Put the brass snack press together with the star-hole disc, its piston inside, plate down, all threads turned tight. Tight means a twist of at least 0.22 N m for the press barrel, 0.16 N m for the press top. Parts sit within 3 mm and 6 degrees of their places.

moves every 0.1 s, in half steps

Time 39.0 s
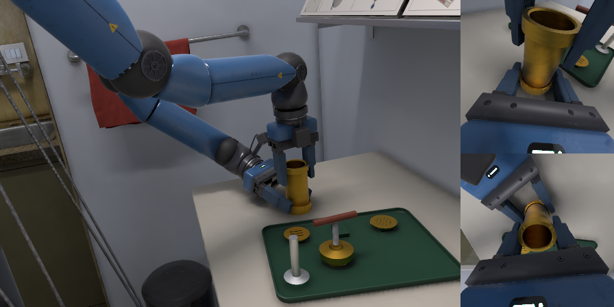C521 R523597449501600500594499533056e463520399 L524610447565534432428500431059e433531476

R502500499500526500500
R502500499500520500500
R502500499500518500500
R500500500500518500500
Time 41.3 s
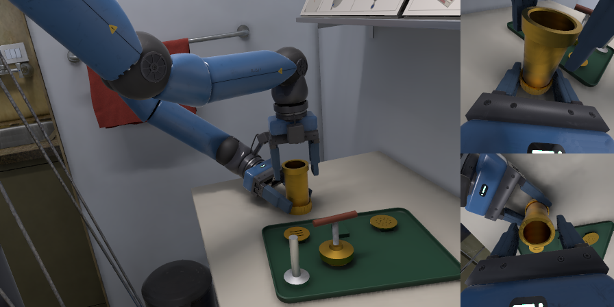C521 R523592449500600500600500504071e463520398 L524610447564534431427500432059e434531476

R494436475500474500500
R490446448500458500484
R488470423500448500500
R486494407498442501488
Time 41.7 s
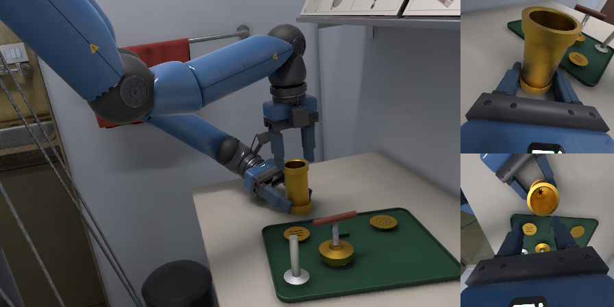C521 R521583436501600501593499536048e457526390 L524610447564534431427500432059e434531476

R484508401498438501500
R483510399498438501490
R483512399498438501500
R483510402500440500500
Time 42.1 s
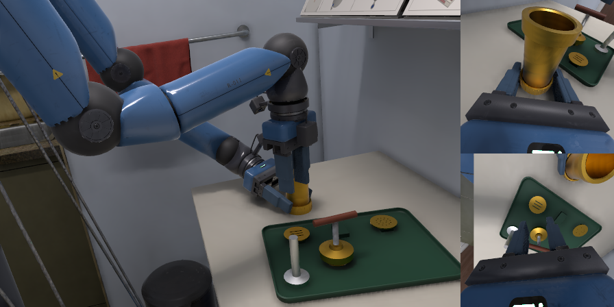C521 R518585414500600500567500574035e448533378 L524610447564534431427500432059e434531476

R485510405500442500500
R486510410497442500500
R487508419497448500500
R488506430500456500500
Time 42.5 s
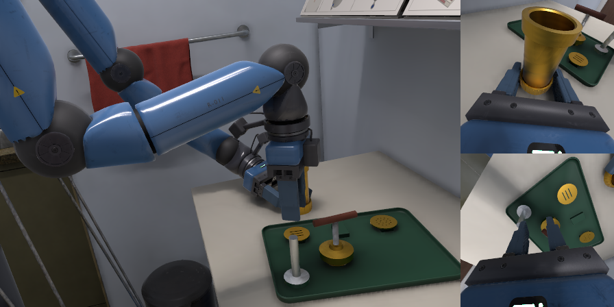C521 R514587395500600500532500595035e440536370 L524610447564534431427500432059e434531476

R490506444500464500500
R493504456498472501500
R496502473498484501500
hold
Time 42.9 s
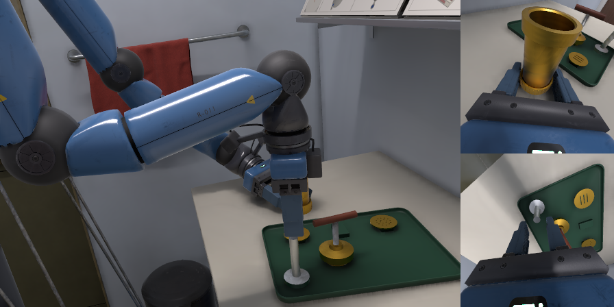C521 R513588387500600500515500599035e436537367 L524610447564534431427500432059e434531476

hold
hold
R498512501
R496526501499500498500
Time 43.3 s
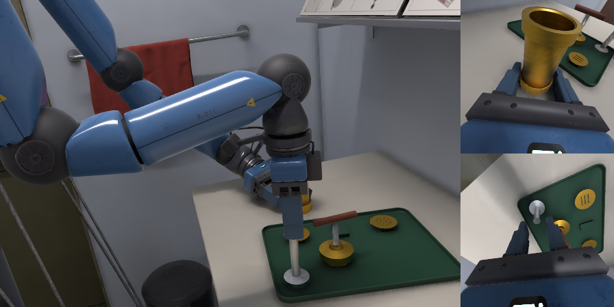C521 R513590388500600500515500599035e436537367 L524610447564534431427500432059e434531476

R496526501
R497520500
R498510501
hold
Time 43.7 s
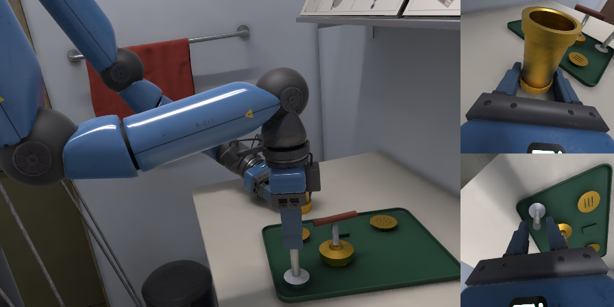C521 R513594388500600500515500599035e435537367 L524610447564534431427500432059e434531476

R499500498
R499500498
R500500500500500500473
hold
hold
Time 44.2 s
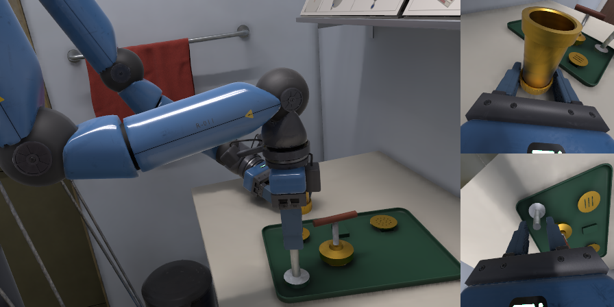C521 R513594388500600500515500599035e435537367 L524610447564534431427500432059e434531476

hold
hold
hold
hold
hold
